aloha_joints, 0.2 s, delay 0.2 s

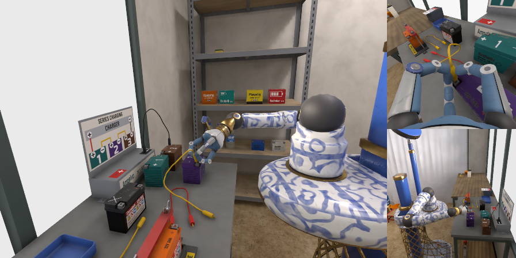R joints 117 104 83 132 123 -39 -100, 430 -93 113, 66 66 -37, 34 -70 -64, 6, tips 0 -11 131, 8 11 133, -9 -3 130. Torso joints 517. Base. Camera 392 566 393, 5 -97 -26, -100 -5 -4
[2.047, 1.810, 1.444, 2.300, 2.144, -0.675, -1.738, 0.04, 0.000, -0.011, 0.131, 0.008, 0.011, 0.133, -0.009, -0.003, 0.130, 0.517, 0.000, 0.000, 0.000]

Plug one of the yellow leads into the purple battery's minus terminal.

[2.047, 1.816, 1.434, 2.299, 2.137, -0.671, -1.742, 0.00, 0.000, -0.001, 0.125, -0.006, -0.004, 0.120, 0.005, -0.003, 0.121, 0.517, 0.000, 0.000, 0.000]
